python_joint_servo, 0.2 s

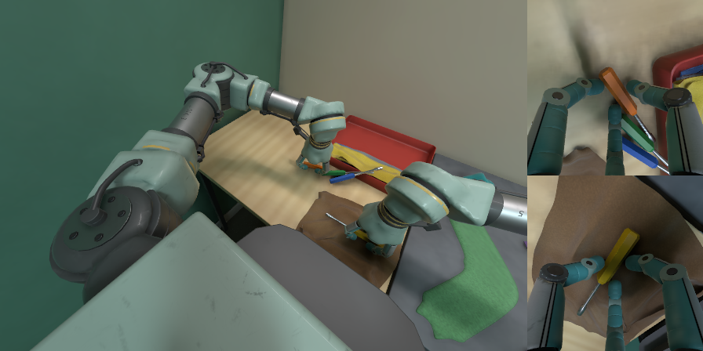R joints 92 21 -97 125 -130 104 69, 384 -44 19, 10 -2 -99, -99 -4 -10, 31, tips 0 -24 147, 20 12 147, -21 12 147. L joints 93 39 -100 112 -138 98 62, 524 188 20, 28 8 -96, 92 27 29, 32, tips 0 24 147, 21 -12 147, -20 -12 146. Torso joints 251. Base. Camera 85 50 481, 49 41 -77, 64 -77 0
right.servo_j([1.611, 0.359, -1.689, 2.173, -2.271, 1.819, 1.211])
right.gripper.move(0.031)
right.move_thumb(0.000, -0.024, 0.147)
right.move_index(0.020, 0.012, 0.147)
right.move_middle(-0.021, 0.012, 0.147)
left.servo_j([1.628, 0.677, -1.740, 1.949, -2.404, 1.718, 1.076])
left.gripper.move(0.032)
left.move_thumb(0.000, 0.024, 0.147)
left.move_index(0.021, -0.012, 0.147)
left.move_middle(-0.020, -0.012, 0.146)
torso.move(0.251)
base.move(0.000, 0.000, 0.000)

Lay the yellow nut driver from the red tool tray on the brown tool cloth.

right.servo_j([1.611, 0.359, -1.689, 2.172, -2.270, 1.818, 1.210])
right.move_index(0.021, 0.011, 0.146)
right.move_middle(-0.021, 0.011, 0.147)
left.servo_j([1.623, 0.678, -1.741, 1.946, -2.407, 1.713, 1.075])
left.gripper.move(0.033)
left.move_index(0.021, -0.013, 0.147)
left.move_middle(-0.021, -0.012, 0.147)
